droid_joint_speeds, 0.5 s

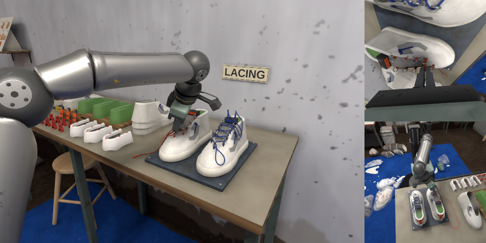R joints -31 24 -56 78 48 85 -133, 595 28 110, 23 42 -88, -91 -23 -35, 3. Torso joints 245. Base. Camera 69 -349 374, 77 52 -36, 56 -83 0

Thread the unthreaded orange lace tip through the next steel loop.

[-0.54, -0.03, -0.38, 0.16, -0.44, -0.49, 0.59, 0.83, 0.001, 0.000, 0.000, 0.000]
